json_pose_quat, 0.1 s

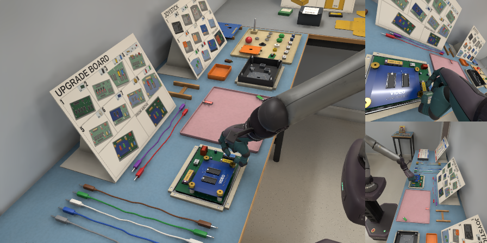R 447 133 46, 0 0 -100, 82 -57 0, 12, tips 18 28 106, 18 66 108, 7 44 74, -10 40 66, -22 40 60. Base. Camera 276 859 693, 33 -75 -57, -92 -39 -3
{"arm": {"position": [0.447, 0.133, 0.046], "rotation": [0.001, -0.887, -0.462, 0.001], "gripper": 0.012, "thumb": [0.018, 0.028, 0.106], "index": [0.018, 0.066, 0.108], "middle": [0.007, 0.044, 0.074], "ring": [-0.010, 0.040, 0.066], "little": [-0.022, 0.040, 0.060]}, "base": [0.000, 0.000, 0.000]}

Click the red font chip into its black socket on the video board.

{"arm": {"position": [0.471, 0.092, 0.063], "rotation": [0.001, -0.913, -0.407, 0.001], "index": [0.018, 0.065, 0.108], "little": [-0.021, 0.040, 0.060]}}
